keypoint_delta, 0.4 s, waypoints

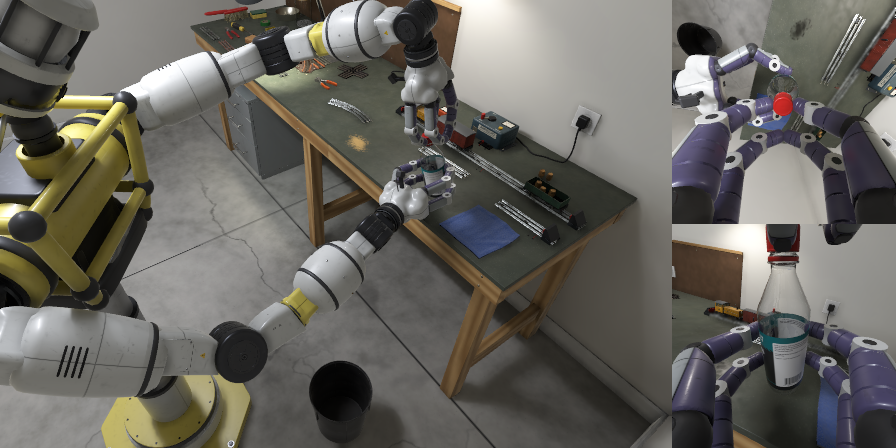R 308 851 1106, 62 -1 78, 76 -22 -61, 65, tips 29 -45 234, 29 46 234, -29 47 234, -29 -46 234. L 289 697 1091, 30 95 2, 56 -20 80, 27, tips 30 25 235, 29 -28 235, -29 -10 228, -29 10 229. Camera 1858, 0 70 72, 100 1 0

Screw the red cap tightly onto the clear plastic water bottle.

R500499500511498492489504510t500523494i500466490m500462488r500536488 L484506488504501467496501531t499473488i498538483m500518491r500482492
